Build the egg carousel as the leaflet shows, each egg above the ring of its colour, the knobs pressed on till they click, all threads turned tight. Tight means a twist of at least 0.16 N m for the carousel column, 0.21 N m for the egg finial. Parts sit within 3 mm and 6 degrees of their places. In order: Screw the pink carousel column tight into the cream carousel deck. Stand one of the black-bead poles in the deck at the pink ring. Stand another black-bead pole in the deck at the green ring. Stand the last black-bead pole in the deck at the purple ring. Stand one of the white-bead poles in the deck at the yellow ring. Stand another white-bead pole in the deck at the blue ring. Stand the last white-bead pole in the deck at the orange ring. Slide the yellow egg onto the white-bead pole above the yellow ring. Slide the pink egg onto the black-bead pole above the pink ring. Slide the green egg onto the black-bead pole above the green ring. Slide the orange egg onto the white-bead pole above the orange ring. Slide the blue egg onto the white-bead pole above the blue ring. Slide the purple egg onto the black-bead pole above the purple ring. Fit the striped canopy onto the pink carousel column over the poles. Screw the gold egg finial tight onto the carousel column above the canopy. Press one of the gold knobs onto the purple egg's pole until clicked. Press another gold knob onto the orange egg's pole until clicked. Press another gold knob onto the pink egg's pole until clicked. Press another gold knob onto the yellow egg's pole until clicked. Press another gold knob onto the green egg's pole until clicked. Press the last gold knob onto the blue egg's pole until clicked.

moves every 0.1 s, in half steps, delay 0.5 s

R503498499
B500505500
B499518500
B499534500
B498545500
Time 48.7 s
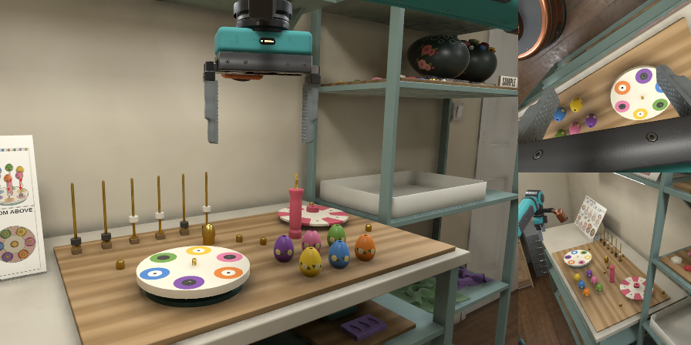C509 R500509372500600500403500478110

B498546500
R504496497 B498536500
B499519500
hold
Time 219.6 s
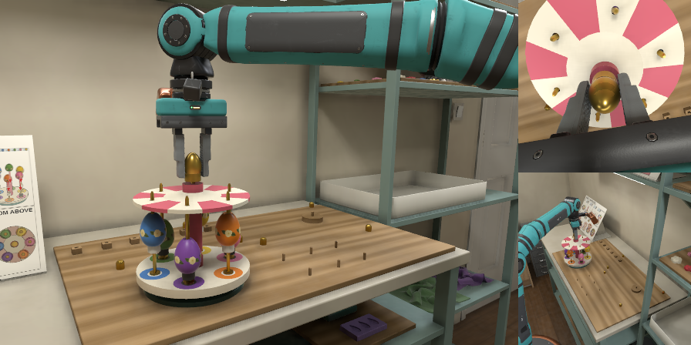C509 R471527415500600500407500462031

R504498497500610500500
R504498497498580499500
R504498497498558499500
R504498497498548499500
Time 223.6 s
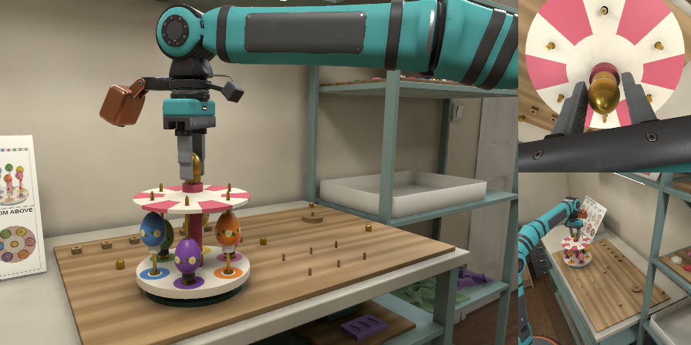C509 R471528415500600500485501401039

R502496496498356499500
R502496496500356500500
R502498496500356500500
R503496499500356500500
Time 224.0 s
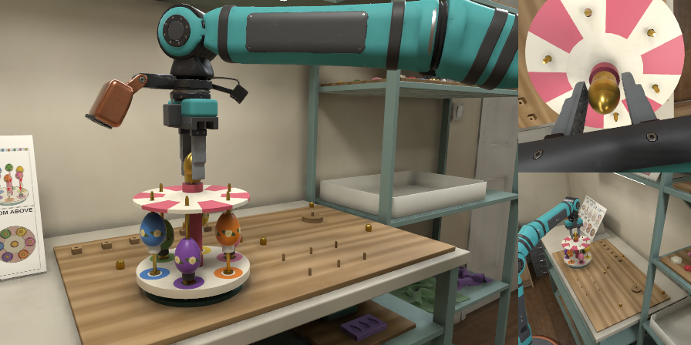C509 R471528415500600501562501421039

R503496499500356500500
R503498499500356500500
R503498499501380498500
R503498499501424498500
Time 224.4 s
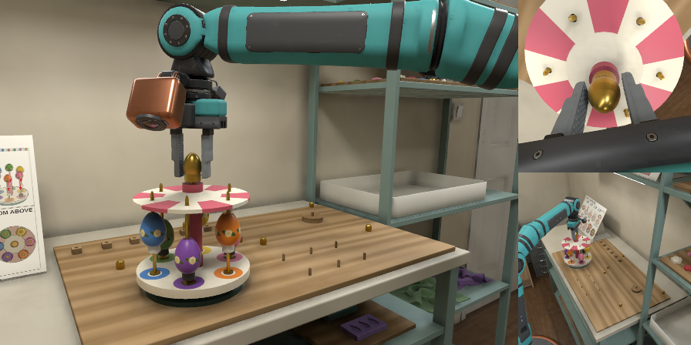C509 R471528415499600500600501490039

hold
R504496497500490500500
R504496497
hold
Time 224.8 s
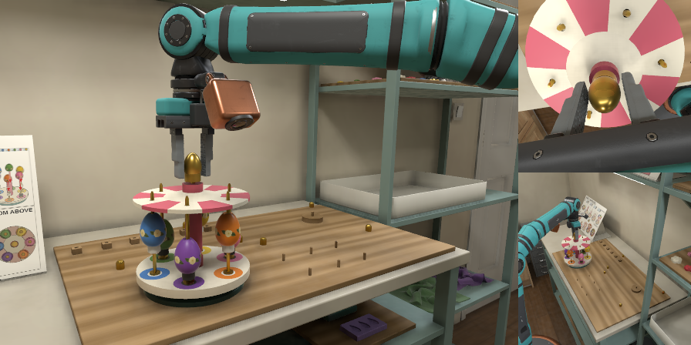C509 R471527415499600499576501565039

R503498499500508500490
R501498498500546500500
R501498498500590500500
R503498499500624500500
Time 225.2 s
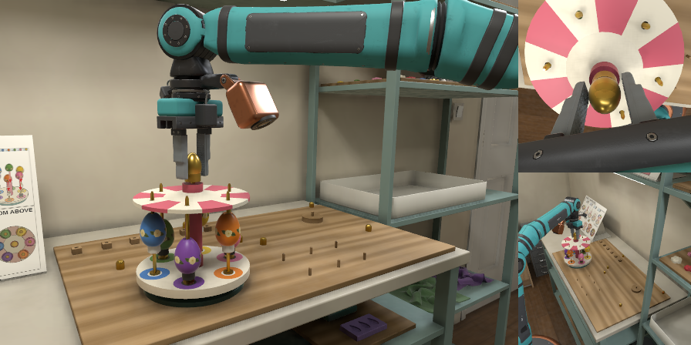C509 R471527415500600500558500581039

R503498499500638500497
R503498499500644500500
R503498499500644500500
R503498499500644500500
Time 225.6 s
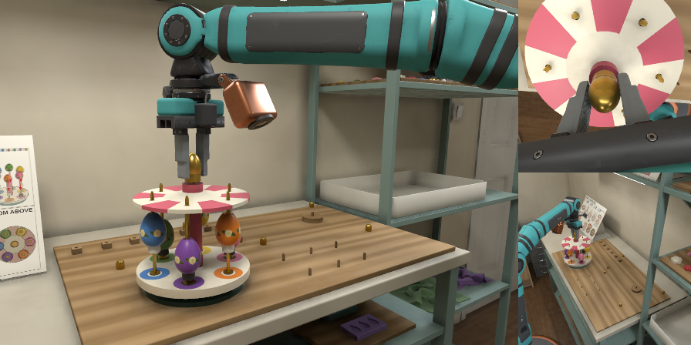C509 R471527415500600499567501574031

R503498499500640500500
R504498497500614500500
R504498497500586500500
R504498497500562500500
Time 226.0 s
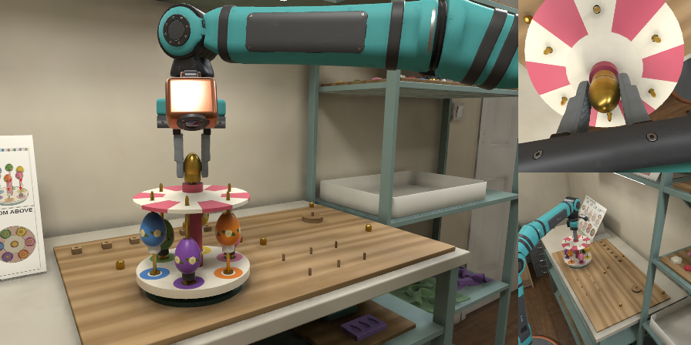C509 R471527415500600500600500507030

R504498497500552500500
R504498497500548500500
R504498497500552500500
R505498498500576500500
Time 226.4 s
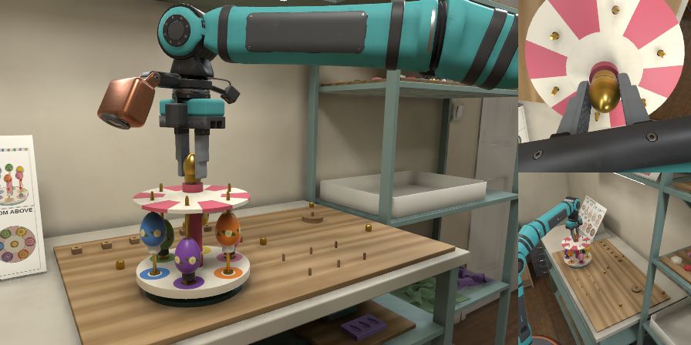C509 R471528415500600500579500438030

R505498498500606500500
R505498498500630500500
R504498497500636500500
R504498497500614500500
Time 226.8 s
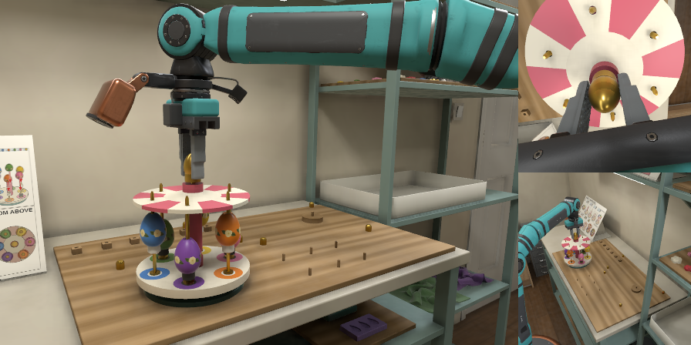C509 R470528415499600500556500417030

R504498497500586500500
R504498497500562500500
R504498497500552500500
R504498497500548500500
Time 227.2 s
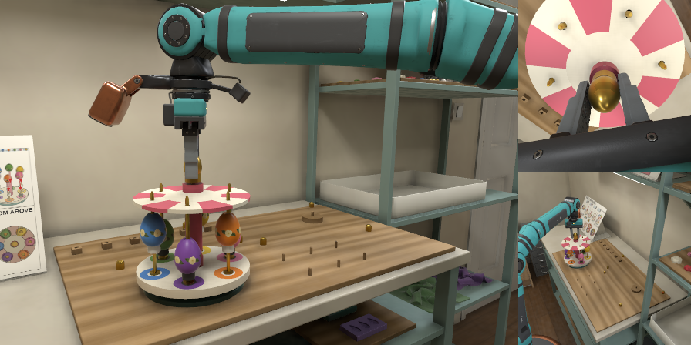C509 R470528415500600500502500400030

R504498496500552500500
R504498496500576500500
R504498496500606500500
R504498496500630500500
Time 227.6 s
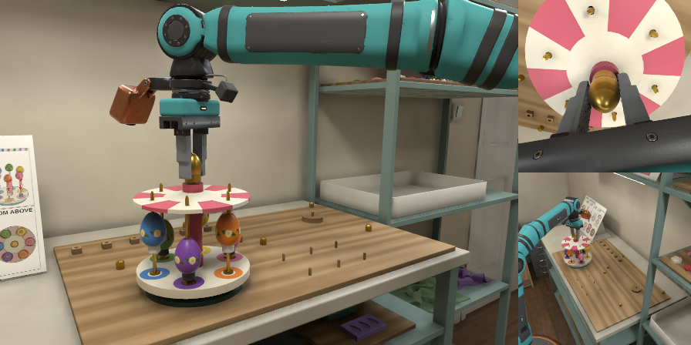C509 R471528415500600500450500413030

R504498496500636500500
R504498496500614500500
R504498496500586500500
R504498497500562500500
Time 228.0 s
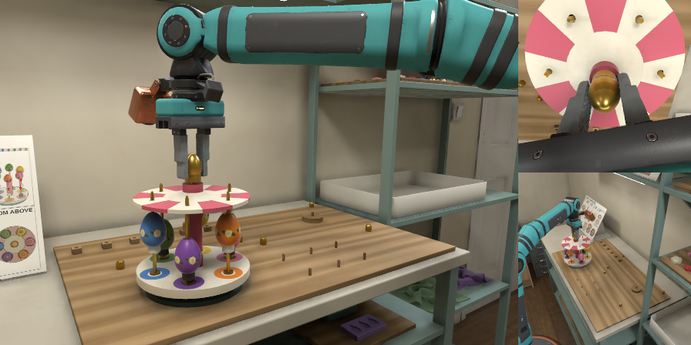C509 R471528416500600500426500432030

R502498496498552499500
R502498496498548499500
R502498496500552500500
R503498495500576500500
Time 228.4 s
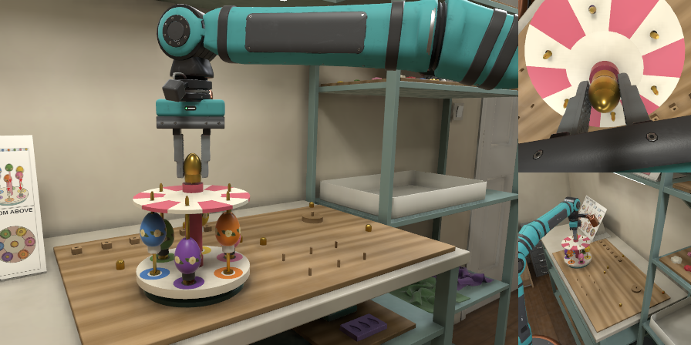C509 R471528416500600500400500496030

R503498495500606500500
R502498496500630500500
R502498496500640500500
R502498496500644500500
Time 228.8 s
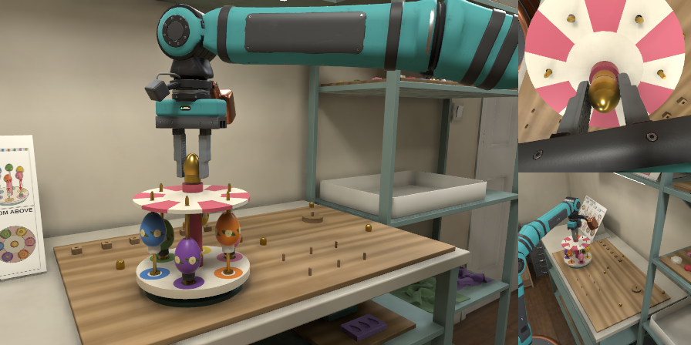C509 R471528416500600500404500527030

R502498496500638500500
R502498496500600500500
R502498496500556500500
hold
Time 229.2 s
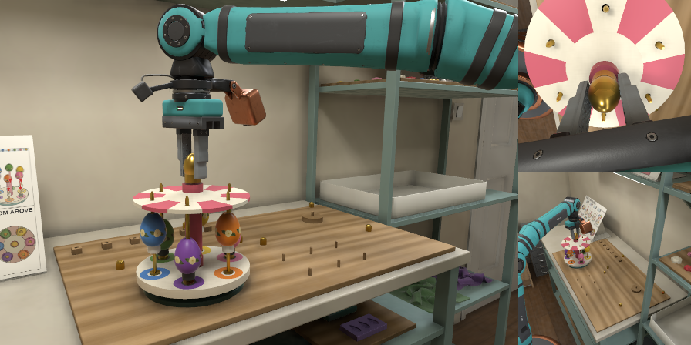C509 R471528415500600500434500575030

hold
hold
hold
R502498496499498502508
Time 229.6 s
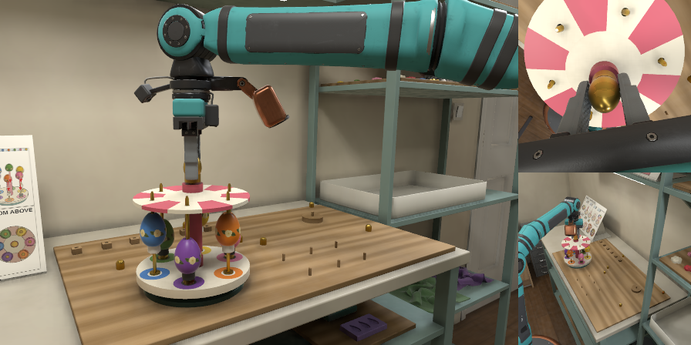C509 R471528415500600500498500600030

hold
hold
R503496499
R503496499500476500500
R503496499500432500500
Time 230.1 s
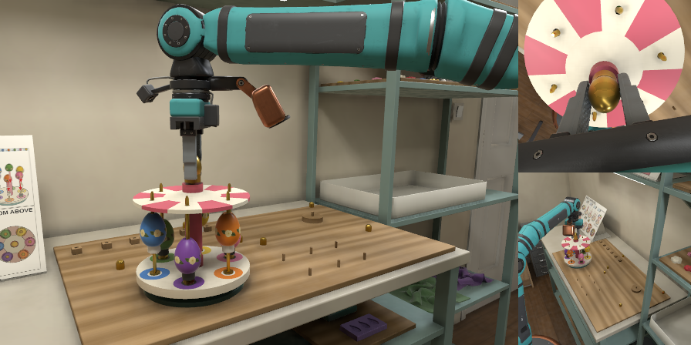C509 R471528415500600500503500600030

R503496499500392500500
R503498499500366500500
R503498499502358501500
R503498499502356501500
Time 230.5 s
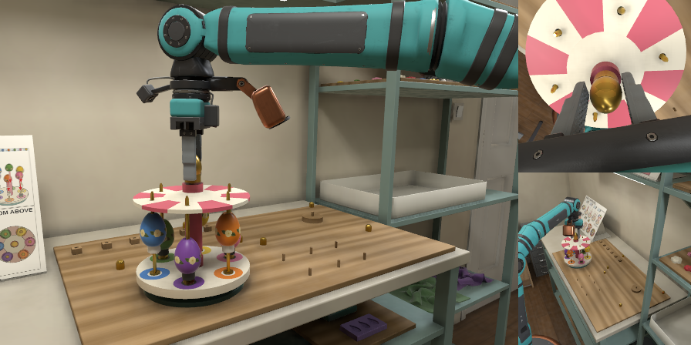C509 R471528415500600499502501600038

R503496499502356501500
R504496497500356500500
R504496497500356500500
R504498497500356500500
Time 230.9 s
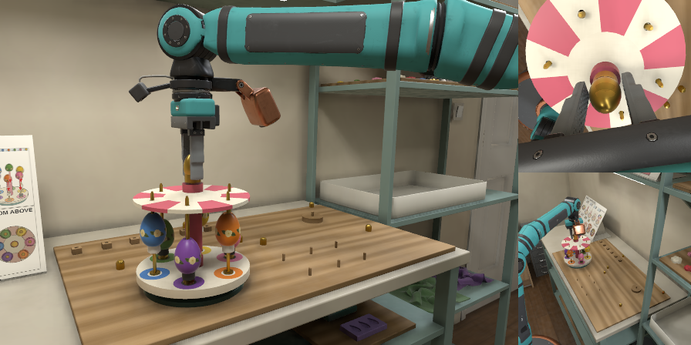C509 R471528415500600499439501579038

R503498499499356502500
R501498498499356502500
R501496498499356502500
R503496499501356503500
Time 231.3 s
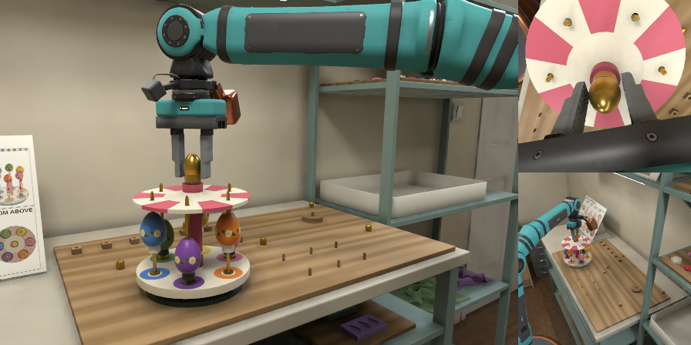C509 R471528415501600500402501521038

R503496499499356502500
R503498499500356500500
R503498499500356500500
R503498499500356500500
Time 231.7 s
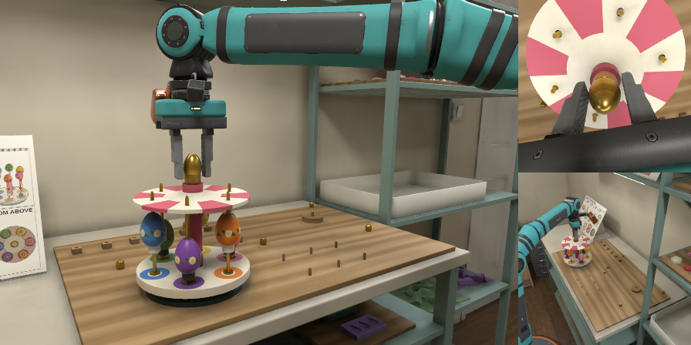C509 R471528415501600500418501443038

R503496499499356502500
R503496499500356500500
R501498498500356500500
R501498498500356500500
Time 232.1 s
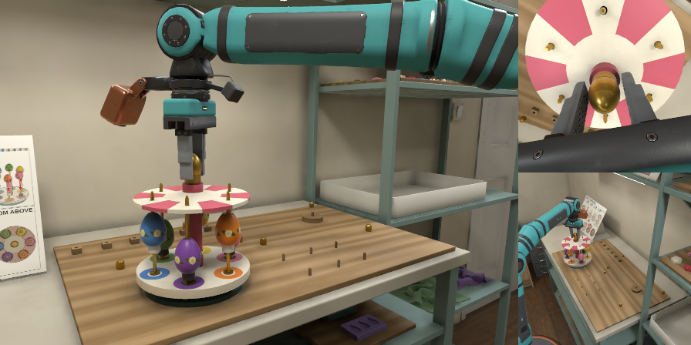C509 R471528415501600500484500401038

R503498499498356499500
R503496499498356499500
R503496499498356499500
R502496496500356500500
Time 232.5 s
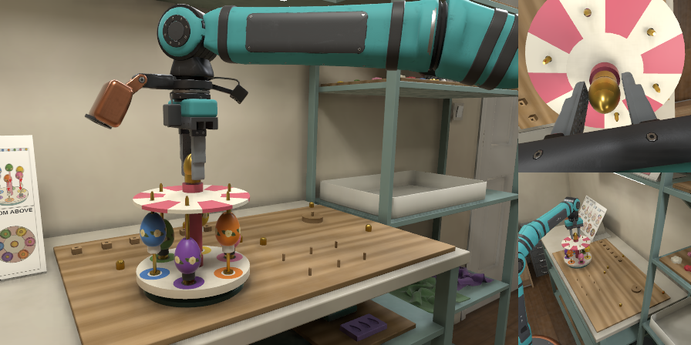C509 R471528415500600501561501420038

R504498497500356500500
R504498497500356500500
R503498499500380500500
R503496499500422500500
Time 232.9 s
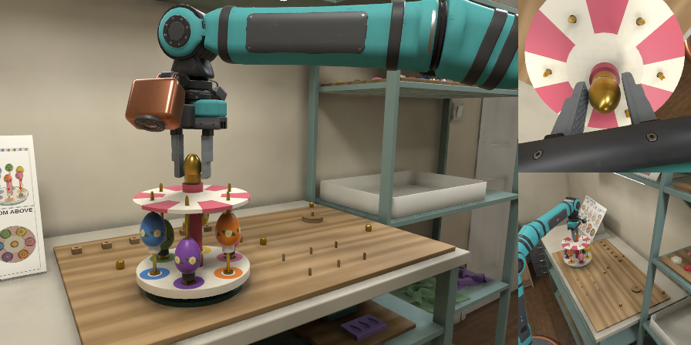C509 R471528415500600500600500499038

hold
hold
hold
R501498498
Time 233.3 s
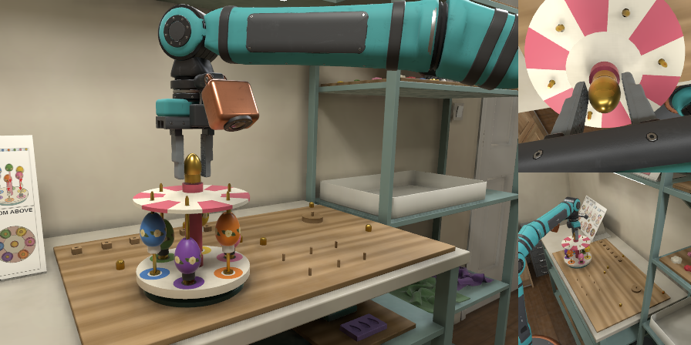C509 R471528415499600499577501564038

R501498498500508500490
R501498498500546500500
R503498499500590500500
R503498499501624498500
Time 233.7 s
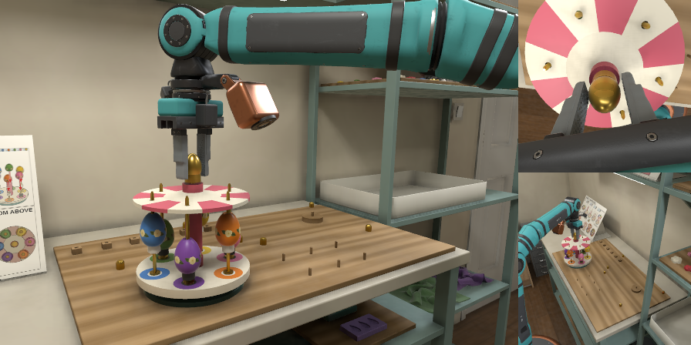C509 R471528415500600499559501581038

R503498499500640500497
R503498499500644500500
R503498499502644501500
R503498499500644500500
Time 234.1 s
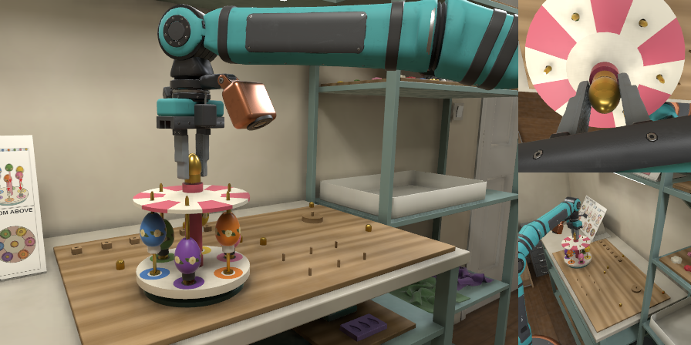C509 R471528415500600499568501573031

R504498497500644500500
R504498497500644500500
R504498497500644500500
R503498499500644500500
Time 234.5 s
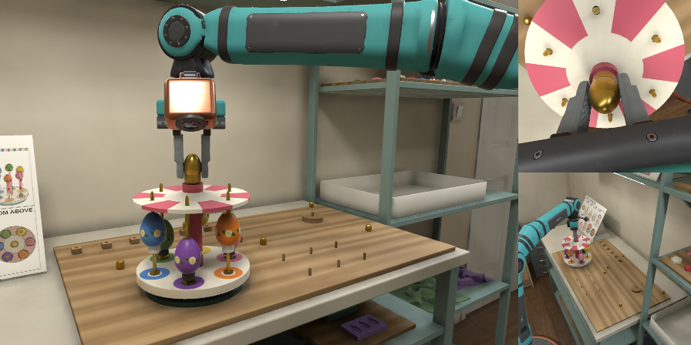C509 R471528415500600500600500506030

R503498499500644500500
R501498498500646500500
R502498496500646500500
R502498496500646500500
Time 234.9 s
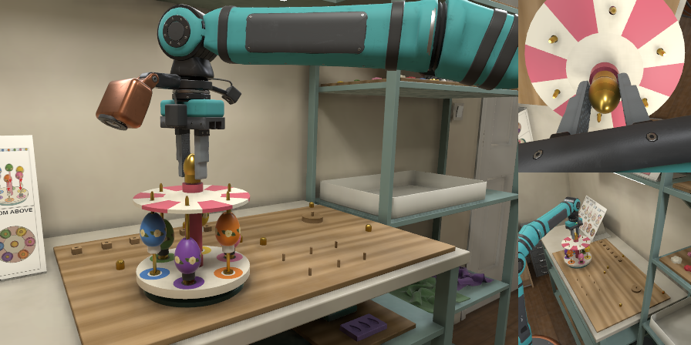C509 R471528415500600500573500432031

R504498497500644500500
R503498499500644500500
R503498499500644500500
R501498498500644500500
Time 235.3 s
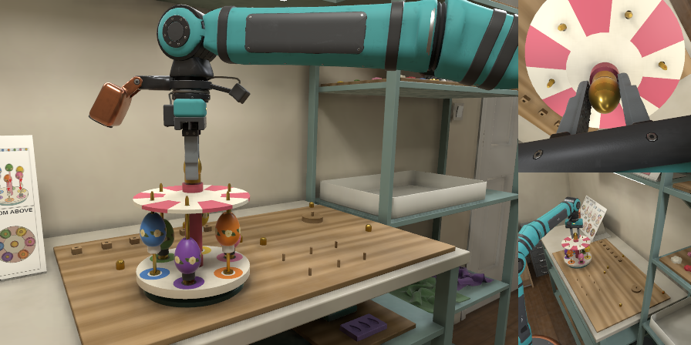C509 R471528415500600500501500400030

R501498498500644500500
R501498498500644500500
R503498499500644500500
R503498499500646500500
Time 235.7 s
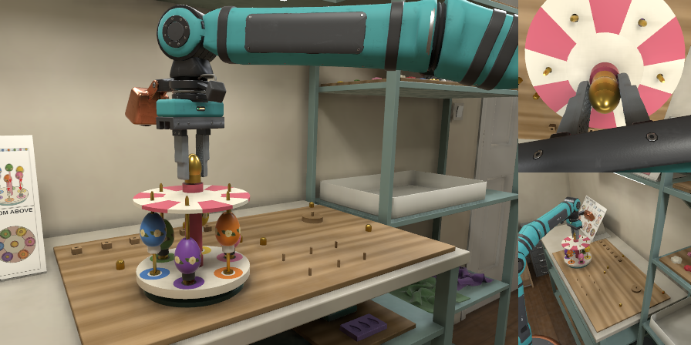C509 R471528415500600500428500431030

R504498497501646498500
R504498497501646498500
R502498496501644498500
R503498499500644500500
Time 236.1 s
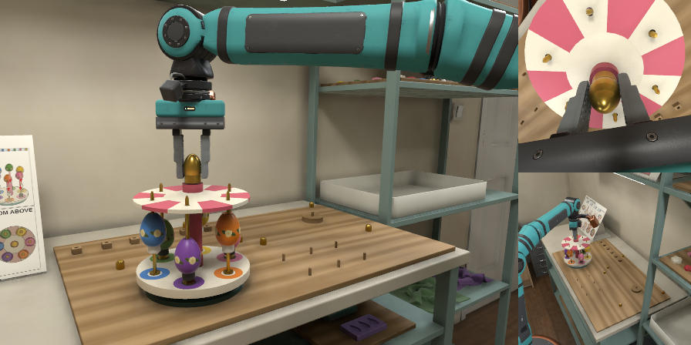C509 R471528415500600499400500504030

R501498498500636500500
R503498499500600500500
hold
hold
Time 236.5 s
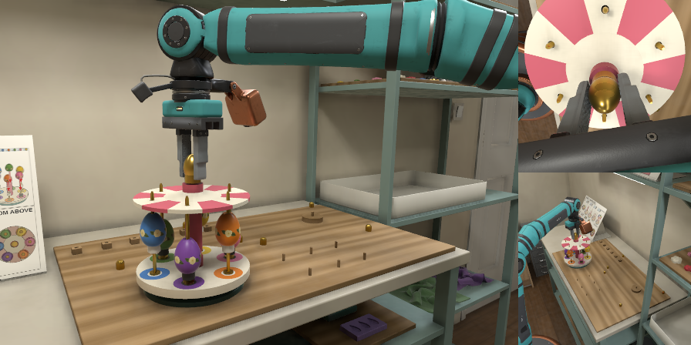C509 R471528415500600500435500576031

hold
hold
R504498497500500500500
hold
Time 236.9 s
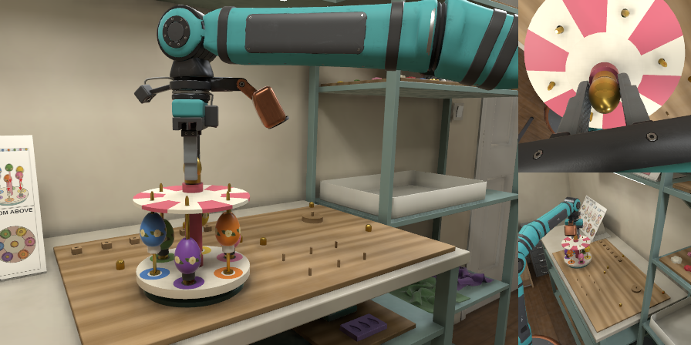C509 R471528415500600500499500600030

R502498496500500500508
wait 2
R503496499
R503496499500476500500
R503496499500434500500
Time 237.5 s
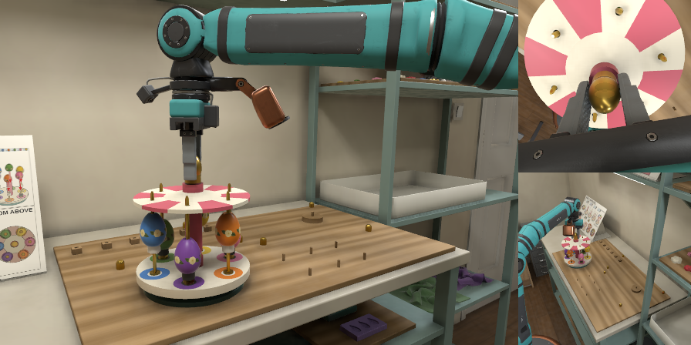C509 R471528415500600500503500600030

R503498499500392500500
R503498499500366500500
R503498499500358500500
R503498499500356500500
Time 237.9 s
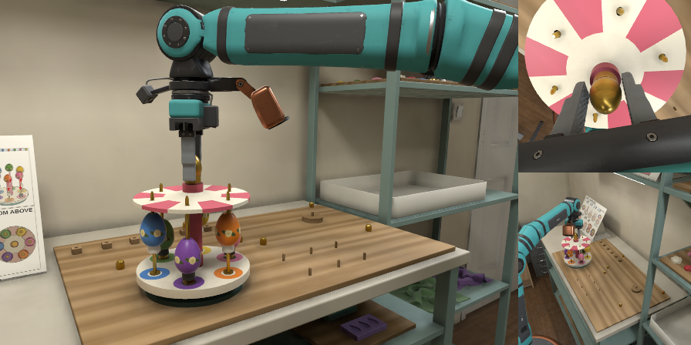C509 R471528415500600500503500600038

R504496497500356500500
R504496497499354502500
R504496497499354502500
R503498499499356502500
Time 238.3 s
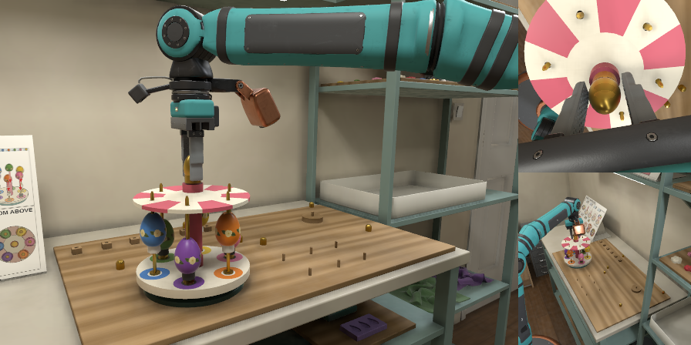C509 R471528415501600500448501586038

R503498499501356503500
R503498499501356503500
R503496499501356503500
R503496499500356500500
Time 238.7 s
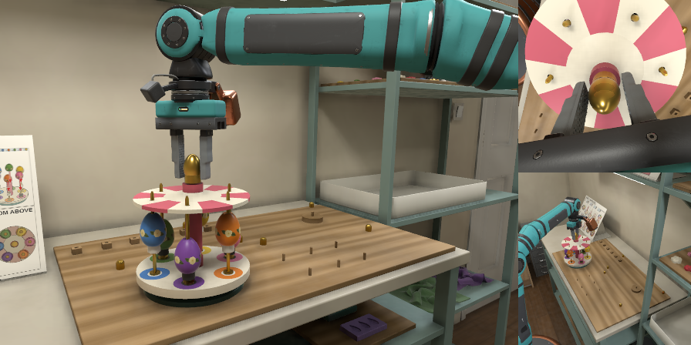C509 R471528415501600499402501521038

R501496498500356500500
R501498498500356500500
R503498499500356500500
R504498497500356500500
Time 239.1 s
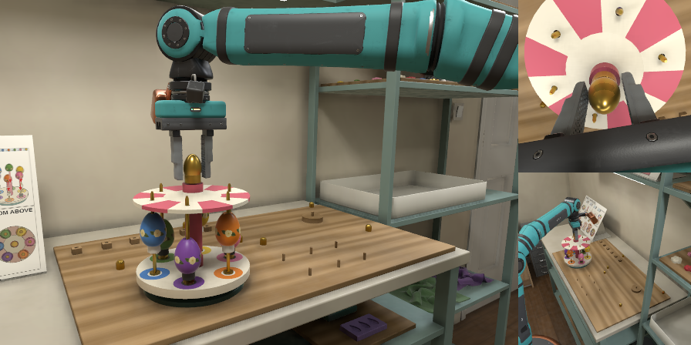C509 R471528415500600500417500444038

R503496499500354500500
R503496499497354501500
R503496499498356499500
R503498499498356499500
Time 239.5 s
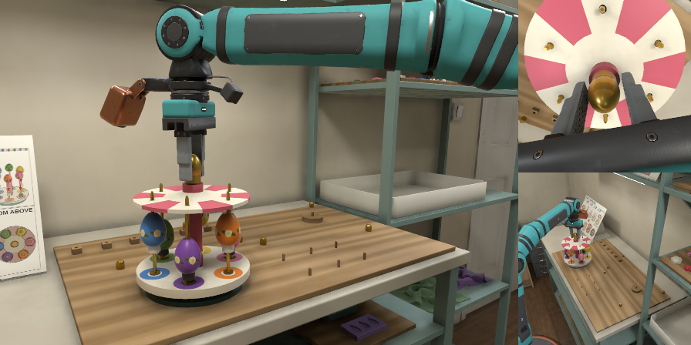C509 R470528415500600500483501401038

R501498498500356500500
R501498498500356500500
R503496499500356500500
R504496497500356500500
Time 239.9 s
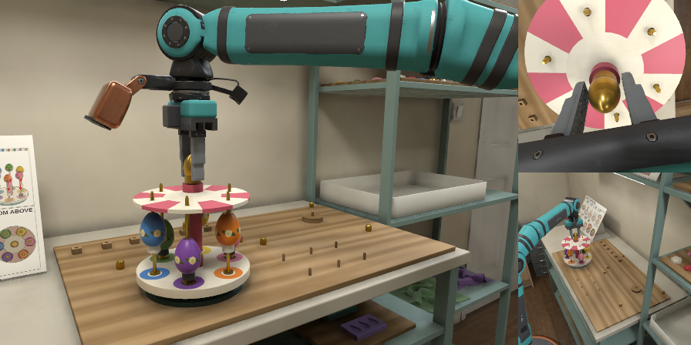C509 R471528415500600500561500420038

R504496497500356500500
R502498496500356500500
R501498498500380500500
R503498499501422498500
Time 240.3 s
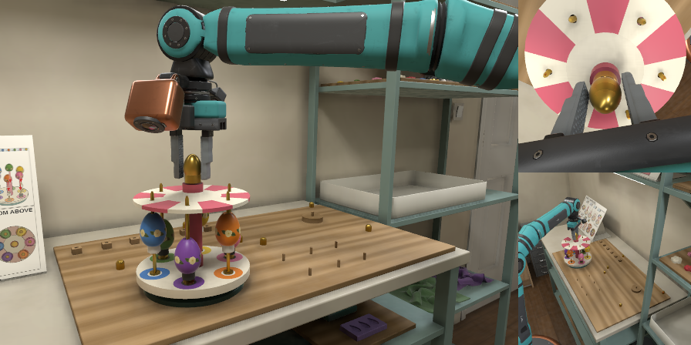C509 R470528415500600500599500489038

hold
hold
R503496499500498500500
hold
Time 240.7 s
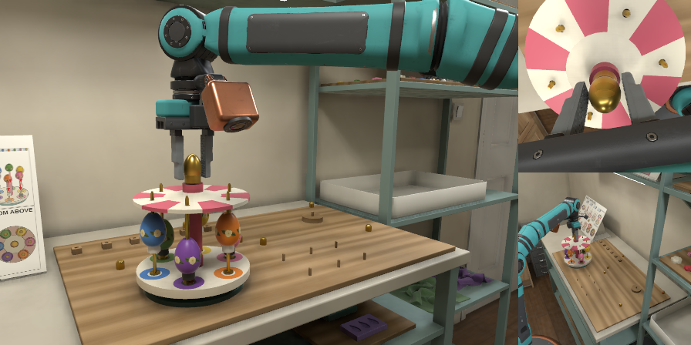C509 R471528415499600500577501564038

hold
R502498496500546500490
R502498496500590500500
R502498496500628500500
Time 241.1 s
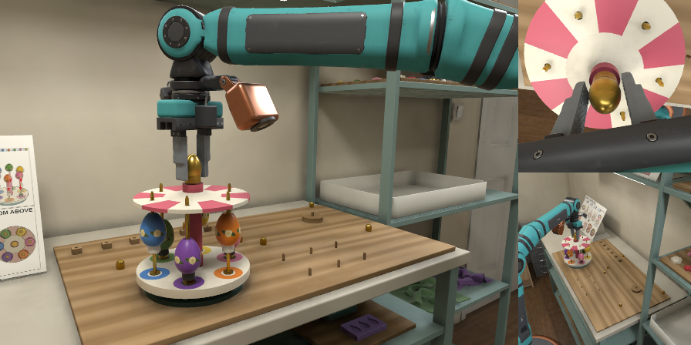C509 R471528415500600500559500581038

R504498497500640500500
R503498499500644500500
R503498499500640500497
R501498498500616500500
R502498496500586500500
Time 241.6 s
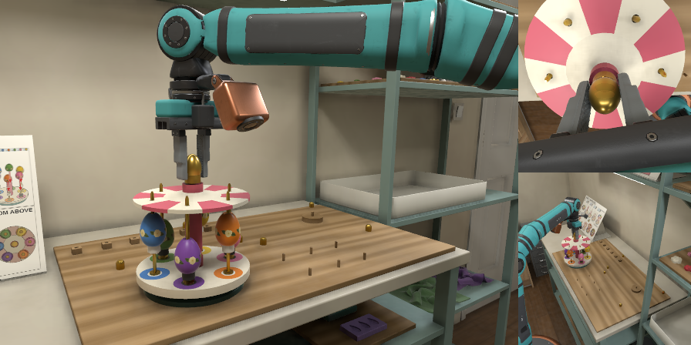C509 R471528415500600500579500562031

R502498496500562500500
R502498496500552500500
R501498498500548500500
R501498498500552500500
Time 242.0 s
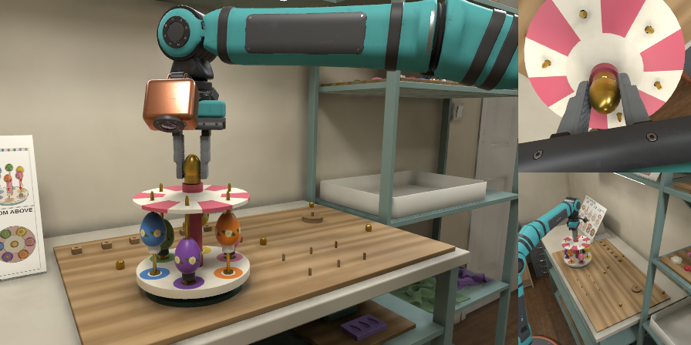C509 R471528415500600500599500487030

R501498498500576500500
R501498498500606500500
R501498498502630501500
R501498498502636501500
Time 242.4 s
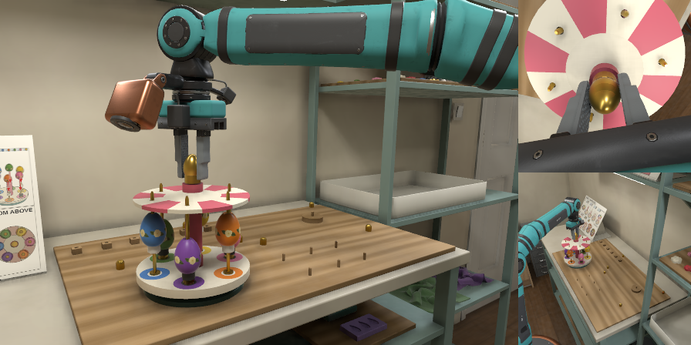C509 R471528415500600500587500451030

R501498498502614501500
R501498498500586500500
R501498498502562501500
R501498498502552501500
